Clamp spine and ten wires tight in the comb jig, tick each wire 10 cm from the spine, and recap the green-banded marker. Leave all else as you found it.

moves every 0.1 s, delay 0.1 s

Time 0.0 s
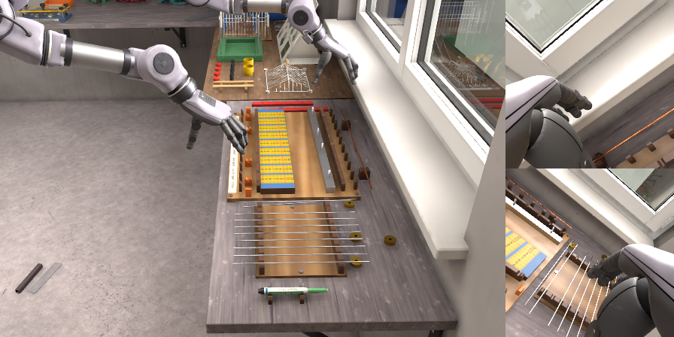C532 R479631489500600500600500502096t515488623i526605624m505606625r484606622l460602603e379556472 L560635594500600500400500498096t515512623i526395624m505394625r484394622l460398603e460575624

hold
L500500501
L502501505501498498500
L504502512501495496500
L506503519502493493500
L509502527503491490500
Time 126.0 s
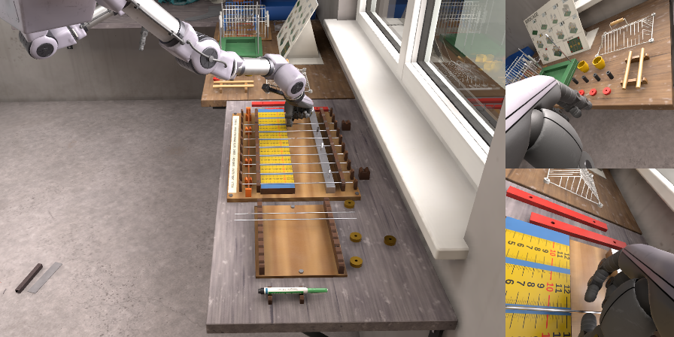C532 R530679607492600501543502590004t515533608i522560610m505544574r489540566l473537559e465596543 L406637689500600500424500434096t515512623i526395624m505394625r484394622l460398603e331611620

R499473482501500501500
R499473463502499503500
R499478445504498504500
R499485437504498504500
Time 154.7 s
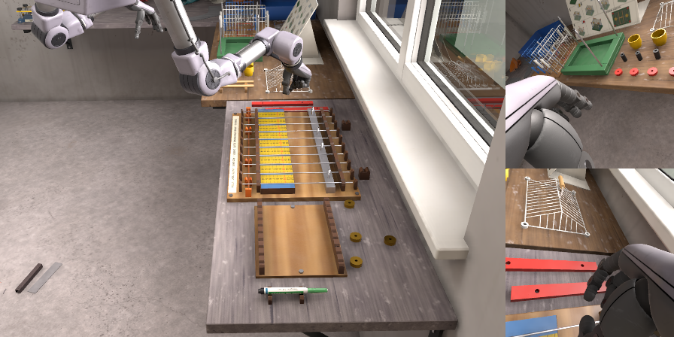C532 R529662632484599503555506583011t515529613i522567617m505543581r489540566l473538559e465617556 L392637727500600500438500422096t515512623i526395624m505394625r484394622l460398603e330611646

Rt500464507i503532504m500559538
Ri502516499m500545519
Ri501507498m500526502
Rt500495499m500511499
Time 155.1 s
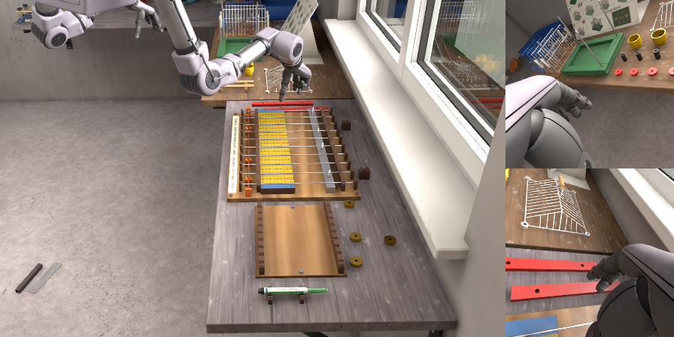C532 R529662632484599503555506583094t515491624i526603625m505597626r489540566l473538559e465617556 L392637727500600500438500422096t515512623i526395624m505394625r484394622l460398603e330611646

Rm500508500
hold
hold
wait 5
R498498507500495498500t500508501i499492501m500496500
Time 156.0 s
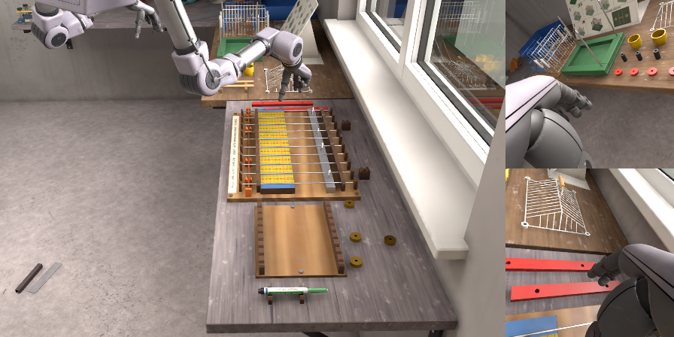C532 R529662632484599503555506583096t515488623i526606624m505607625r489540566l473538559e465617556 L392637727500600500438500422096t515512623i526395624m505394625r484394622l460398603e330611646

R495496514500489496500t500511501i499489501m500493500
R493496522500484495500t500513501i499487501m500490500
R492497527499480495500t500512500i499489500m500489500
R492499532500479495500t500511500i499490500m500489500
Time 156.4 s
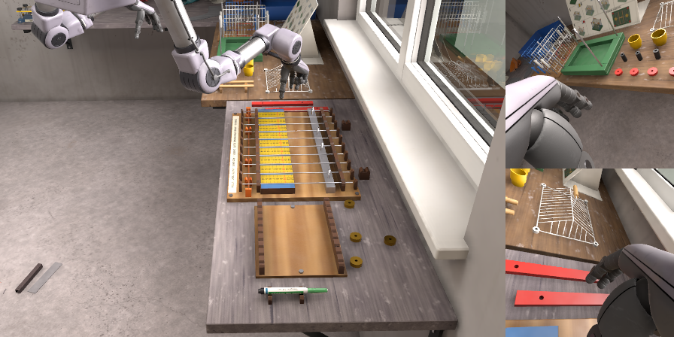C532 R528661638489599501543504590084t515498624i525595625m505600625r489540566l473538559e464617561 L392637727500600500438500422096t515512623i526395624m505394625r484394622l460398603e330611646

R493501537501479495500t500511500i499490500m500489500
R494505541501479495500t500511500i499489500m500489500
R495509544502480495500t500512500i499489500m500489500
R497517536502485496500t500510500i499490500m500489500
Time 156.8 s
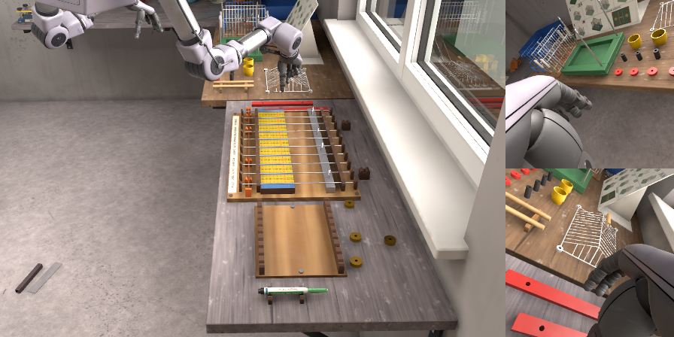C532 R525662653496600499513501599057t515512624i524582625m505586625r489540566l473538559e467612575 L392637727500600500438500422096t515512623i526395624m505394625r484394622l460398603e330611646

R499523522501492498500t500502500i500495500m500489500
R500524509500497499500t500502500i500497500m500495500
R500519502t500499500
R500511500501500500500t500504499i500497499m500499499r500500499
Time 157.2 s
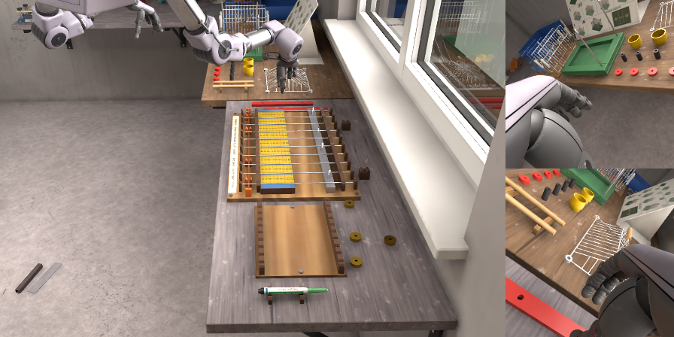C532 R524670664500600500497500600039t515519624i523573625m505573625r489540566l473538559e471605585 L392637727500600500438500422096t515512623i526395624m505394625r484394622l460398603e330611646

Rt500501500i500499500m500498500r500500501
Rm500499500r500500501
Rt500503500i500499500m500498500r500500499
R499502500t500501500i500501500m500499500r500500499
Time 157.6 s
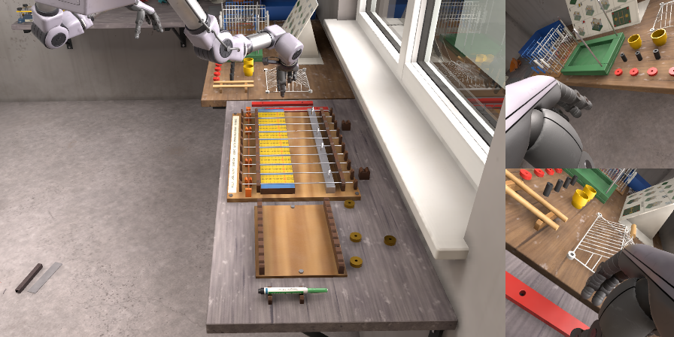C532 R524673664500600501497499600036t515521624i523571625m505572625r489540567l473538559e471605586 L392637727500600500438500422096t515512623i526395624m505394625r484394622l460398603e330611646

R500508500t500503500i500499500m500498500
R500514500t500499500i500501500m500499500r500500501
R501519500m500500501
R501521500t500499500m500501500
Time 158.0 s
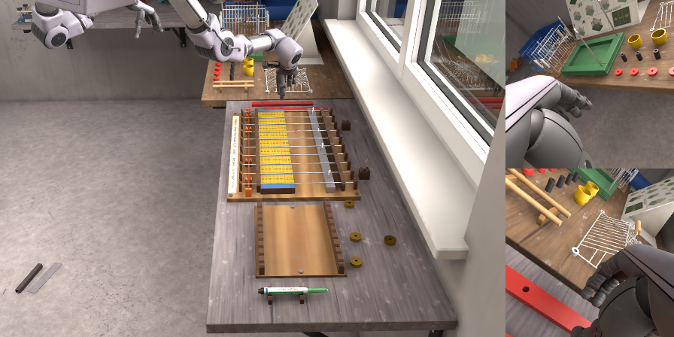C532 R524678664500600501497499600033t515523624i523571625m505571625r489540566l473538559e472604587 L392637727500600500438500422096t515512623i526395624m505394625r484394622l460398603e330611646

R500518500
R500513500
R500507500
hold
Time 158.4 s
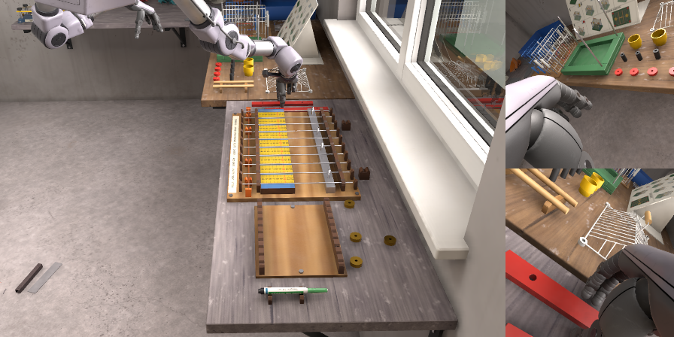C532 R524684665500600501498499600035t515522624i523571625m505572625r489540566l473538559e475600590 L392636727500600500438500422096t515512623i526395624m505394625r484394622l460398603e330611646

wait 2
Rt499503500i500497500m500497500
Rt499505500i500496500m500495500
Rm500495500
Ri500496500m500495500
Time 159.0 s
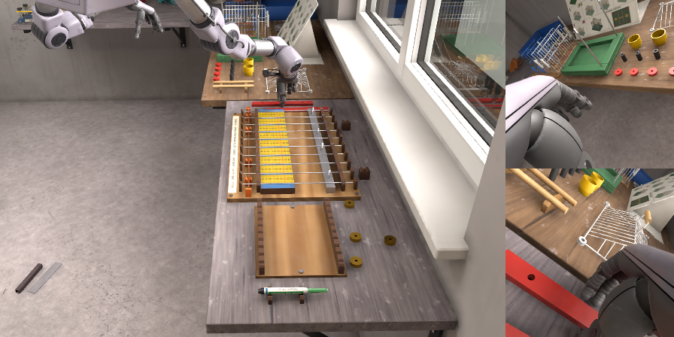C532 R524684664500600500498500600032t516522624i522569625m505569625r489540566l473538559e476600590 L392637727500600500438500422096t515512623i526395624m505394625r484394622l460398603e330611646

Rt499505500i500496500m500495500
Ri500496500m500495500
Rt500506500i500496500m500498500
Rt500507500i500496500m500501500
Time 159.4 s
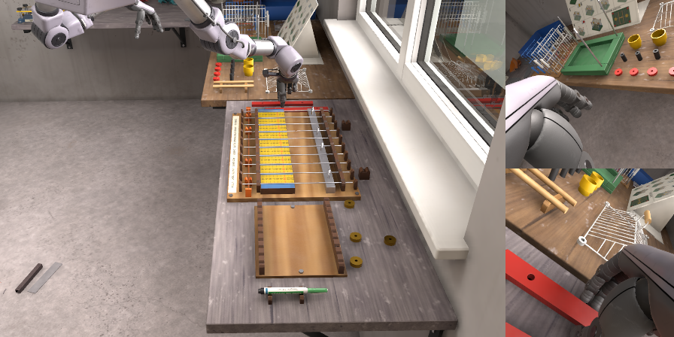C532 R524684664500600500498500600025t515524625i522565625m505564625r489540566l473538559e476600590 L393637727500600500438500422096t515512623i526395624m505394625r484394622l460398603e330611646

Ri500496501
Rt500508499i500500501
Rt500510498i500497499m500496499r500500499
Rt501517495i499493497m500492497r500500497l500500498
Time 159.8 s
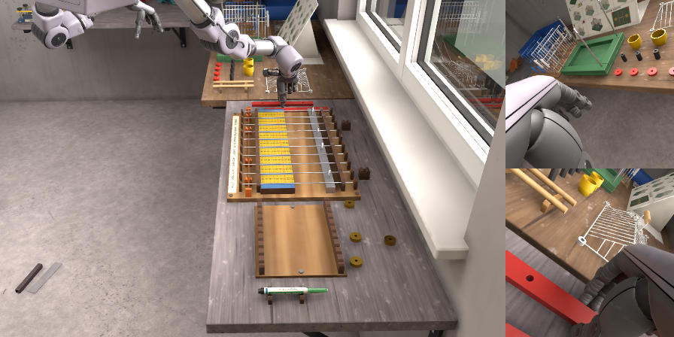C532 R524684664500600500498500600023t515526625i522562626m505564626r489540566l473538559e476600590 L393637727500600500438500422096t515512623i526395624m505394625r484394622l460398603e330611646

Rt502523493i499489496m500489496
Rt502522493r500500497l500500497
Rt502523493i499489496r500500497
Rr500500497l500500498
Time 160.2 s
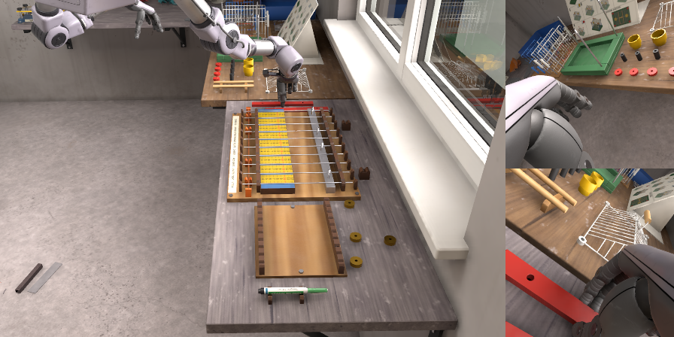C532 R524684664500600500498500600019t515528625i522562625m505561625r489540563l473538557e476600590 L393637727500600500438500422096t515512623i526395624m505394625r484394622l460398603e330611646

Rr500500497l500500498
hold
Rr500501497l500501498
R498496500
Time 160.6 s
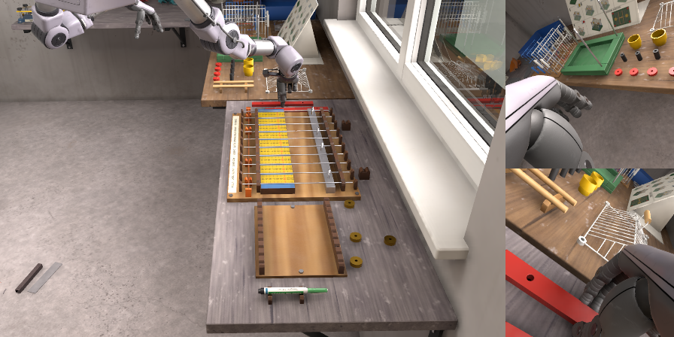C532 R524684664500600500498500600019t515528625i522561625m505561625r489540560l473538555e476600590 L393637727500600500438500422096t515512623i526395624m505394625r484394622l460398603e330611646

R498486500r500501498l500501498
R500473500
R501463499r500501498l500501498
R502461491500504500500
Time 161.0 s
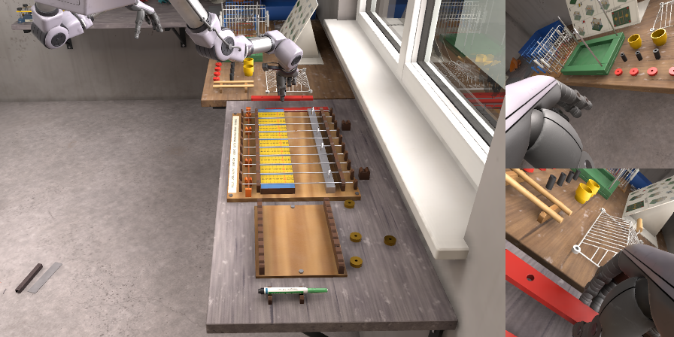C532 R524676664500600501497499600019t515528625i522561625m505562625r488541557l473539552e473603587 L392636727500600500438500422096t515512623i526395624m505394625r484394622l460398603e330611646

R505462476500509500500
R508473459500515500500
R512488449500519500500
R513497445499521501500
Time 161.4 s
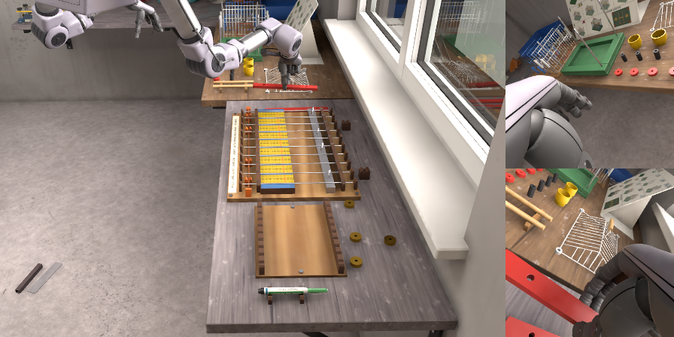C532 R527662652501600501514499599019t515528625i522561625m505562625r488542556l472539551e467612575 L392636727500600500438500422096t515512623i526395624m505394625r484394622l460398603e330611646

R513499444499521501500
R513500442500522500500
R512501443500521500500
R512500443500521500500
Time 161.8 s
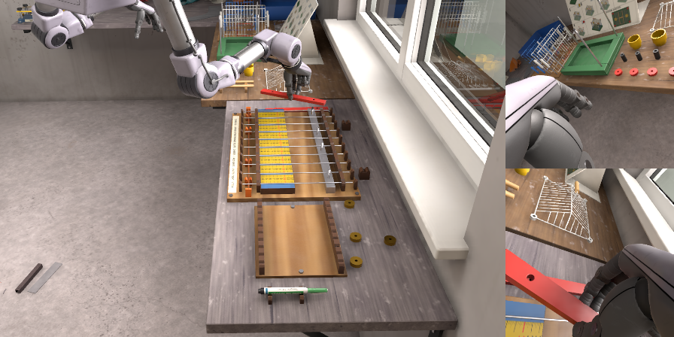C532 R532662627500600501545499589019t515528625i522561625m505562625r488542556l472539551e463618554 L392636727500600500438500422096t515512623i526395624m505394625r484394622l460398603e330611646

R513499444500522500500
R513499445499521500500
R513499444499521500500
R512500444500522500500t504522493i499489496r500501500l500501499
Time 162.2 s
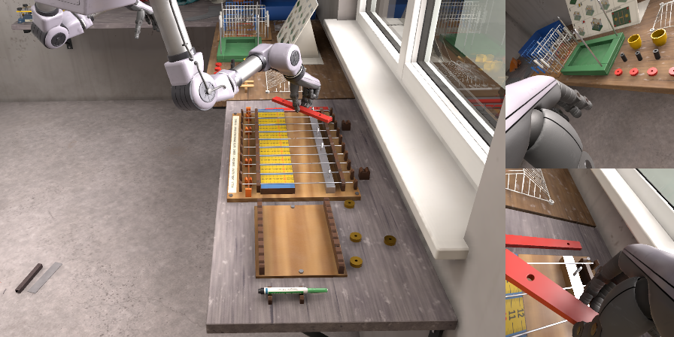C532 R538662603500600500571500571019t515528625i522561625m505562625r488542556l472539551e463617531 L392636727500600500438500422096t515512623i526395624m505394625r484394622l460398603e330611646

R512500445500522500500
R512500444500522500500
R513499443500522499500
R513499443499521500500
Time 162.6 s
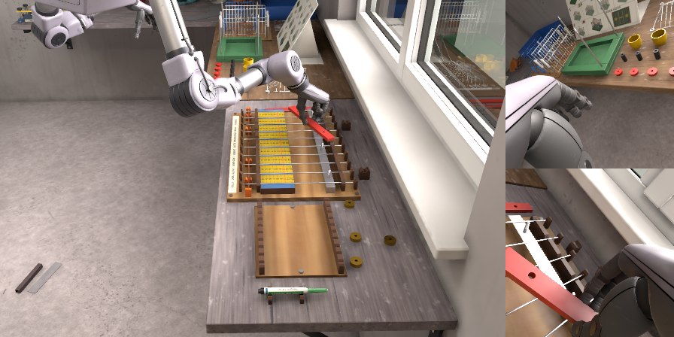C532 R543662578501600501590499544019t516528625i522562625m505562625r488543556l472540550e466609508 L392636727500600500438500422096t515512623i526395624m505394625r484394622l460398603e330611646

R513499444500521500500
R513500445500521500500
R511501448500521500500
R509506460500516500500
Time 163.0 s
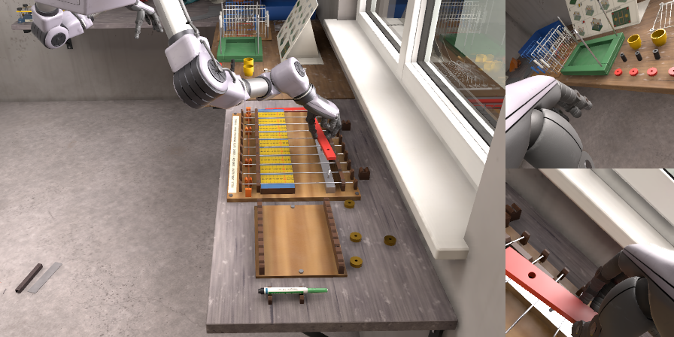C532 R549662554501600500599499514019t516528625i522562625m505562625r488543556l472540550e473594490 L392637727500600500438500422096t515512623i526395624m505394625r484394622l460398603e330611646

R505514478499509500500
R501515494
R499508501
hold
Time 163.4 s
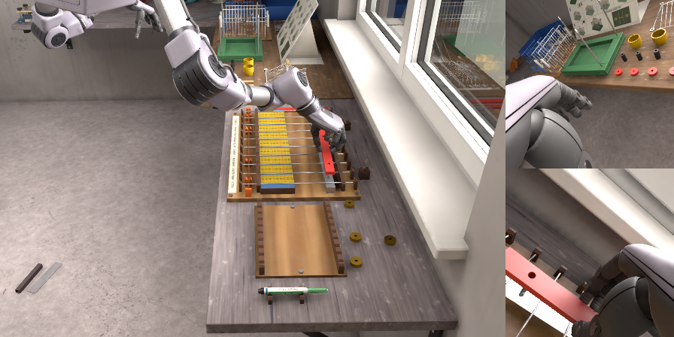C532 R551667546500600500600500502019t516528625i522562625m505562625r488543556l472540550e474591487 L392636727500600500438500422096t515512623i526395624m505394625r484394622l460398603e330611646

hold
Rt501522493i499488496
R500501500
R500503500500498500500
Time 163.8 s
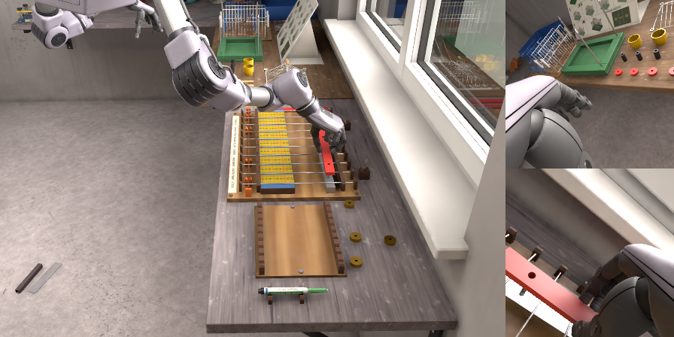C532 R551667545501600500600499502019t516528625i522562625m505562625r488543556l472540550e473591487 L392636727500600500438500422096t515512623i526395624m505394625r484394622l460398603e330611646

R500505500499497500500
R500505500499497500500
R500505500
R500505499
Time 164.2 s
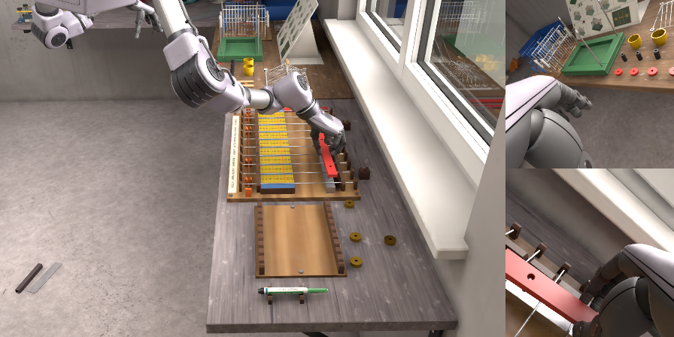C532 R551669545501600499600499506019t515528625i522562625m505562625r488543556l472540550e473593488 L392636727500600500438500422096t515512623i526395624m505394625r484394622l460398603e330611646

R500500500
R499498500
hold
hold
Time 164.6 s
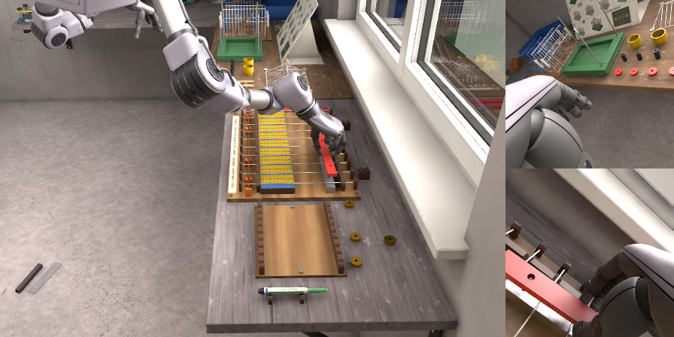C532 R551669545501600499600499506019t515528625i522562625m505562625r488543556l472540550e472593488 L392637727500600500438500422096t515512623i526395624m505394625r484394622l460398603e330611646

hold
hold
R499496499501501500500
R499493499
R500494499501500500500
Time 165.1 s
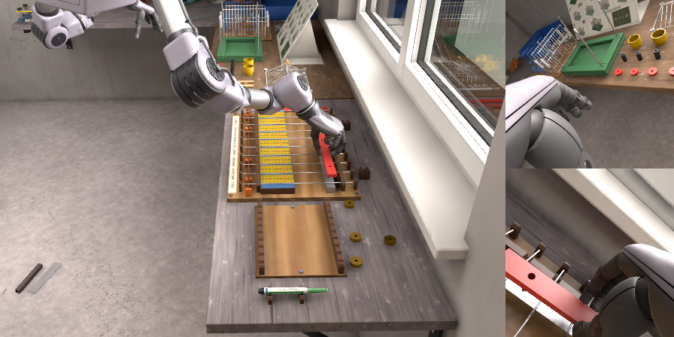C532 R551668545501600499600499505019t515528625i522562625m505562625r488543556l472540550e473592488 L392636727500600500438500422096t515512623i526395624m505394625r484394622l460398603e330611646

R500497500501500500500
hold
R500500500
hold
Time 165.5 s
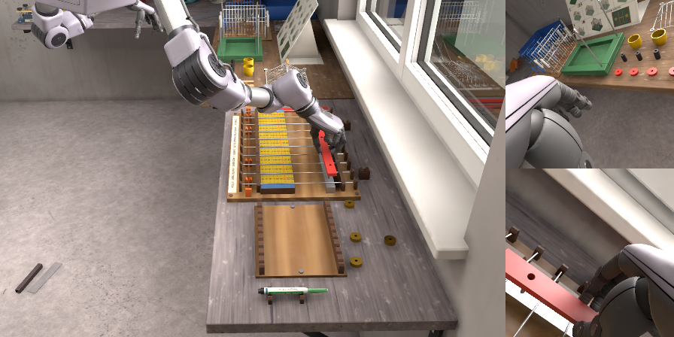C532 R551667545501600500600499505019t515528625i522562625m505562625r488543556l472540550e474590486 L392637727500600500438500422096t515512623i526395624m505394625r484394622l460398603e330611646

hold
Rt503521493
hold
hold
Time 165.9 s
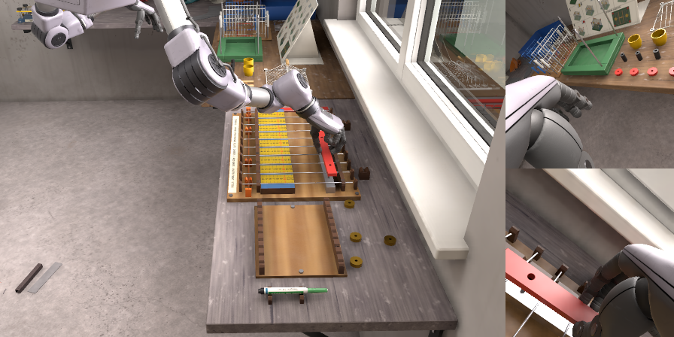C532 R551667545501600500600499505019t515528625i522562625m505562625r488543556l472540550e474590486 L392637727500600500438500422096t515512623i526395624m505394625r484394622l460398603e330611646

R501501500
R501503500499501500500
R501505501499502500500
R501505501499502500500
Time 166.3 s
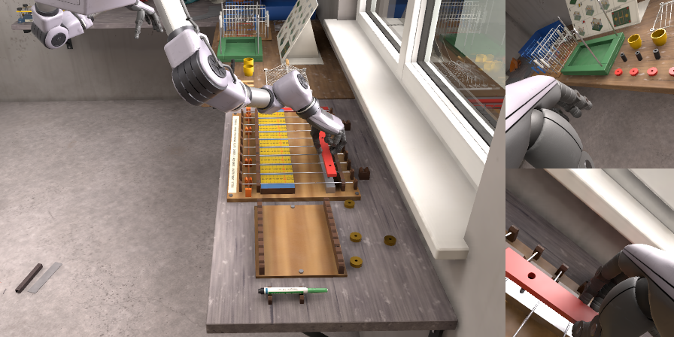C532 R551668545501600500600499505019t515528625i522562625m505562625r488543556l472540550e473591487 L392637727500600500438500422096t515512623i526395624m505394625r484394622l460398603e330611646

R501505501
R500505500
R500505500
R500505500
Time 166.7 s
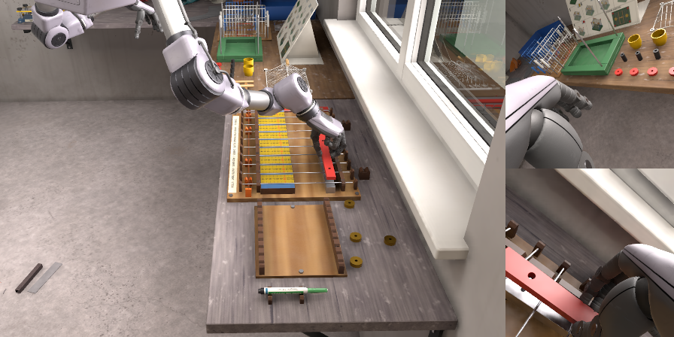C532 R551670545501600499600500503019t515528625i522562625m505562625r488543556l472540550e471594490 L392637727500600500438500422096t515512623i526395624m505394625r484394622l460398603e330611646

R500505500
R500505500
R500505500
R500506500
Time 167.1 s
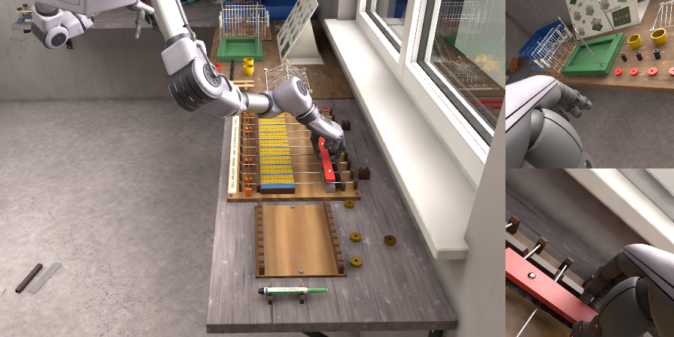C532 R551673545501600499600499503019t515528625i522562625m505562625r488543556l472540550e470596491 L392637727500600500438500422096t515512623i526395624m505394625r484394622l460398603e330611646

R500504500
R500499500
hold
R500500500
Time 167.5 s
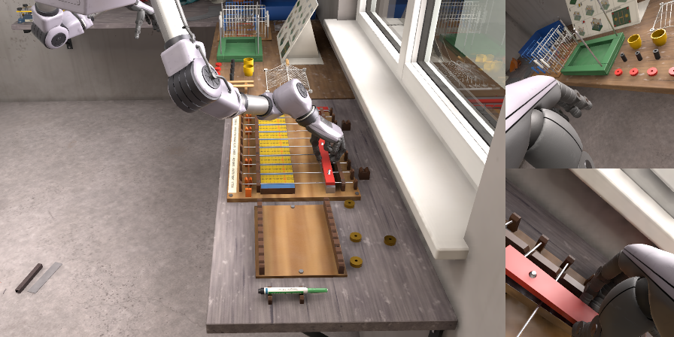C532 R551674545501600499600499503019t515528625i522562625m505562625r488543556l472540550e470597492 L392637727500600500438500422096t515512623i526395624m505394625r484394622l460398603e330611646

hold
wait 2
Rt502519494i499489496m500492497
Rt501509498i500495499m500496499
Rt500499500i500501500m500501500
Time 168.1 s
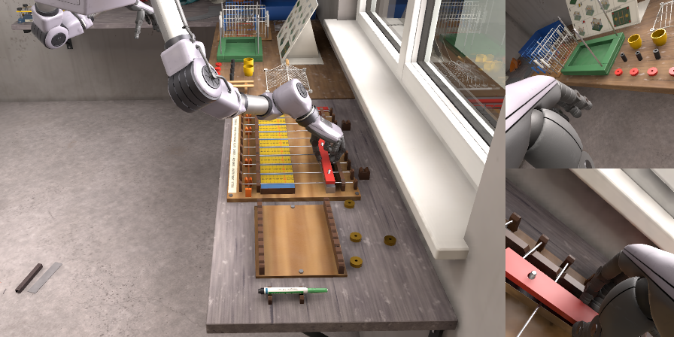C532 R551674545501600499600499503019t515528625i522562625m505562625r488543556l472540550e470597492 L392636727500600500438500422096t515512623i526395624m505394625r484394622l460398603e330611646

hold
Ri500501500
Rt500500499i500501500m500501500
Rt500498500i500502500m500502500
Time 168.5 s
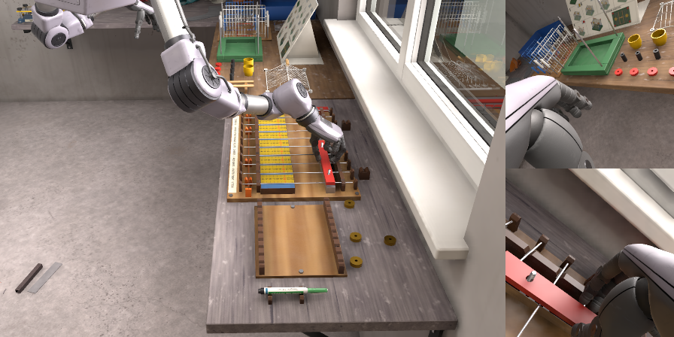C532 R551674545501600499600499503022t515526625i522563625m505563625r488543556l472540550e470597492 L392636727500600500438500422096t515512623i526395624m505394625r484394622l460398603e330611646

R500501500t500495500i501506500m500506500r500499502l500499501
Rt500497500m500506500r500499505l500499504
Rt500499500r500497507l500499505
R500499500r500498507l500499505
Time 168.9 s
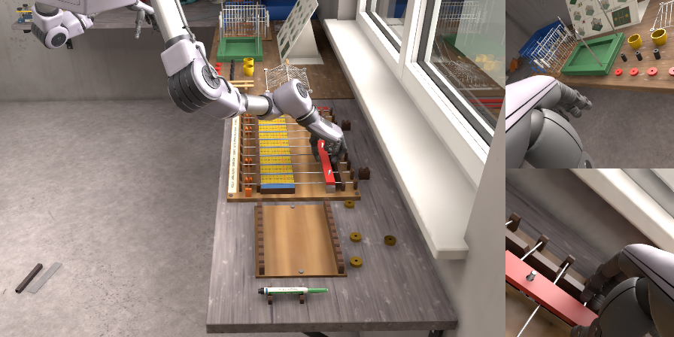C532 R551674545501600499600499503030t515523624i522568625m505568625r488542558l472540552e470597492 L392637727500600500438500422096t515512623i526395624m505394625r484394622l460398603e330611646

R500492500r500499505l500499504
R500482501r500500503l500499504
R499477515500494500500l500499503
R498477534501487500500r500500501
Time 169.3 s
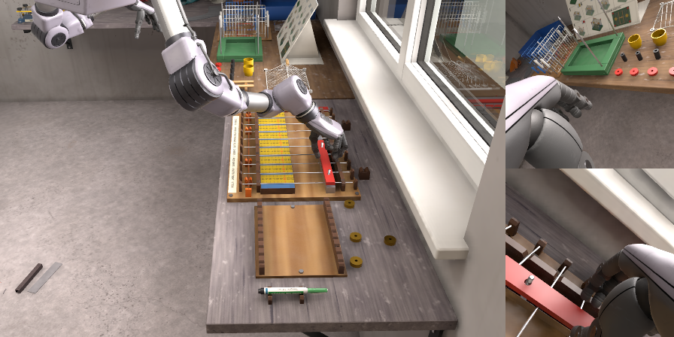C532 R551670545501600499600499503031t515523624i522569625m505570625r489540565l473538558e471595490 L392636727500600500438500422096t515512623i526395624m505394625r484394622l460398603e330611646

R497482551502481500500
R496487559502477500500t500501500
R494492562502475500500
R494494560501475500500
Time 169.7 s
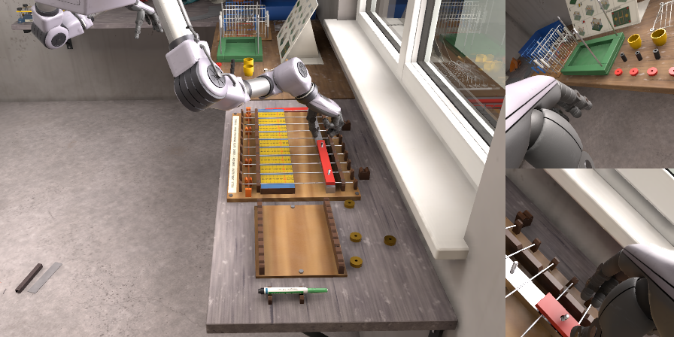C532 R550662565501600501596499529031t515524624i522569625m505570625r489540566l473538559e472600496 L392637727500600500438500422096t515512623i526395624m505394625r484394622l460398603e330611646

R494496560501475500500
R494497560501475499500
R493498557500475499500
R493500555500475500500
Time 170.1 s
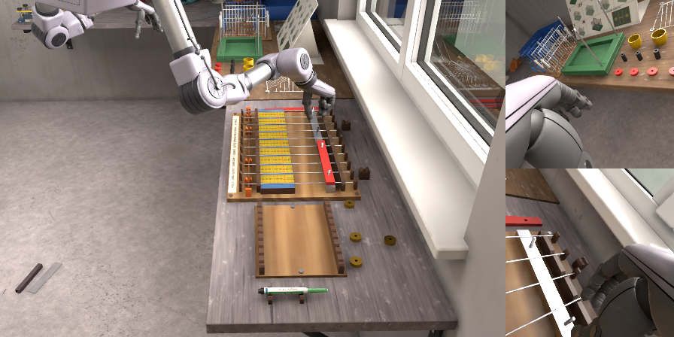C532 R547660591501600503579498562030t515524624i522569625m505570625r489540566l473538559e471611516 L392636727500600500438500422096t515512623i526395624m505394625r484394622l460398603e330611646

R493501556500475500500
R492502555500475499500
R491503553500475499500
R491504553500475500500
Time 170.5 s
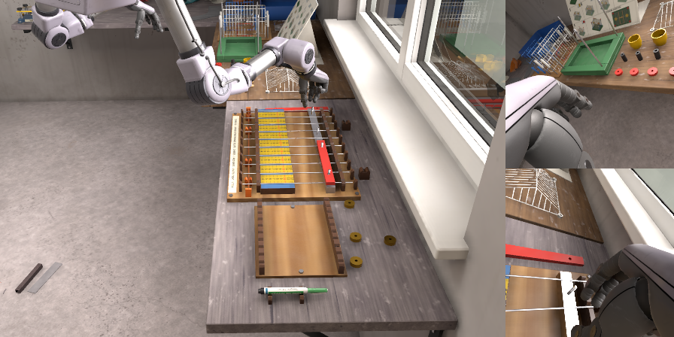C532 R543661615501600503551498586030t515524624i522569625m505570625r489540566l473538559e472616538 L392636727500600500438500422096t515512623i526395624m505394625r484394622l460398603e330611646

R492504552499476500500
R492505552499476499500
R491511548499477499500
R492519541499479500500
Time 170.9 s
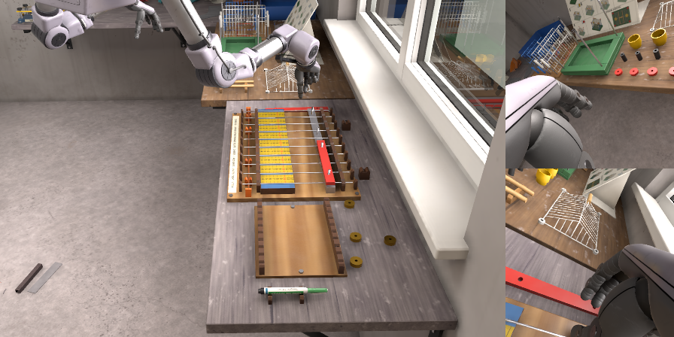C532 R539663639500600501516499599030t515524624i522569625m505570625r489540566l473538559e476612562 L392637727500600500438500422096t515512623i526395624m505394625r484394622l460398603e330611646

R495523526499486500500
R498524511
R499518501
R500508498
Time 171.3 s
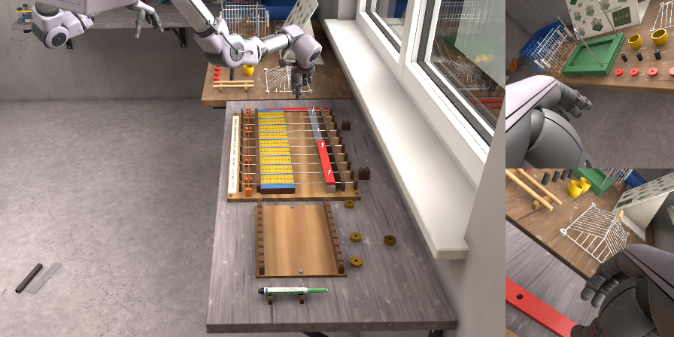C532 R537672651500600500495500600030t515524624i522569625m505570625r489540566l473538559e480605577 L393636727500600500438500422096t515512623i526395624m505394625r484394622l460398603e330611646

hold
hold
R500507500
R500515500
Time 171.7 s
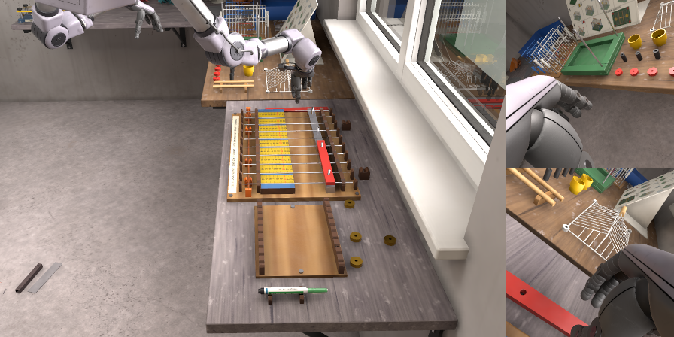C532 R537674651500600500495500600030t515524624i522569626m505570625r489540566l473538559e480605577 L392636727500600500438500422096t515512623i526395624m505394625r484394622l460398603e330611646

R501519500501500500500
R501520500
R501518500
R500513500
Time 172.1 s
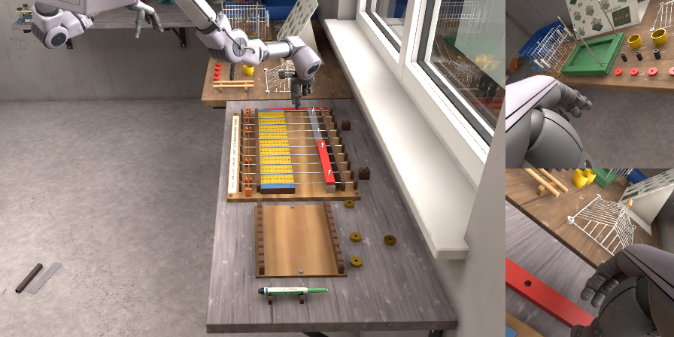C532 R537681651500600501495499600030t515524624i522569625m505570625r489540566l473538559e482602580 L392637727500600500438500422096t515512623i526395624m505394625r484394622l460398603e330611646

R500506500
hold
R499502499t499500500
hold
Rt499501500i500498500m500498500
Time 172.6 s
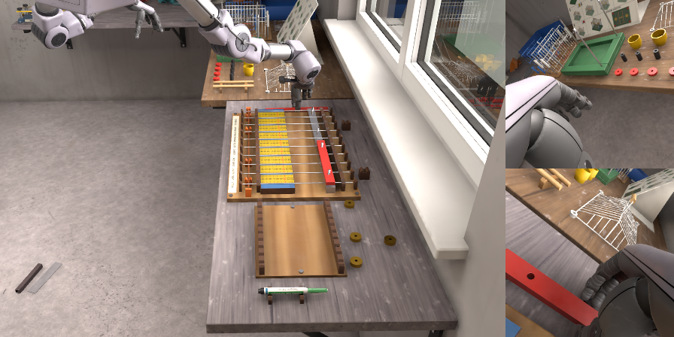C532 R537684651500600501495499600030t516524624i522569625m505570625r489540566l473538559e484600582 L392637727500600500438500422096t515512623i526395624m505394625r484394622l460398603e330611646

Rt499505500i499494500m500495500
Rm500495500
Ri499494500m500495500
Rt499506500i500499500m500495500
Rm500495500
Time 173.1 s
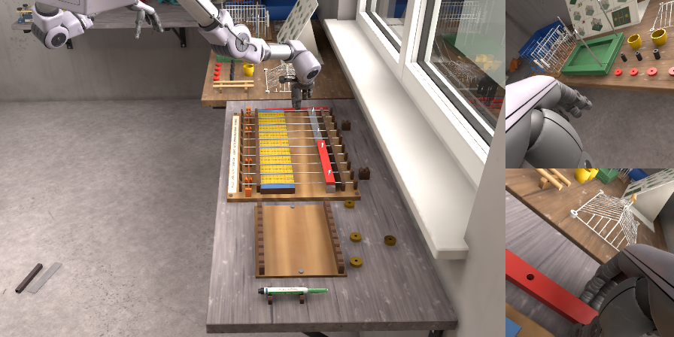C532 R537684651500600501495499600023t516526625i522564626m505565625r489540566l473538559e484600582 L393637727500600500438500422096t515512623i526395624m505394625r484394622l460398603e330611646

Rt499503499i500498499m500499499
Rt500510497i499494498m500496498r500500499l500500499
Rt501517494i499490497m500493496r500500497l500500497
Rt502523493i499489497m500491496
Rr500500497
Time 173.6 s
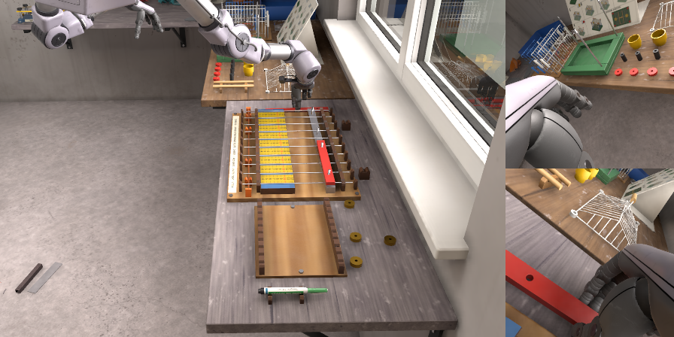C532 R537684651500600501495500600020t515527624i522562625m505562625r489540565l473538558e484600582 L393637727500600500438500422096t515512623i526395624m505394625r484394622l460398603e330611646

Rt502521494r500500497l500500498
Rl500500498
Rr500500497l500500498
Rr500501497l500501498
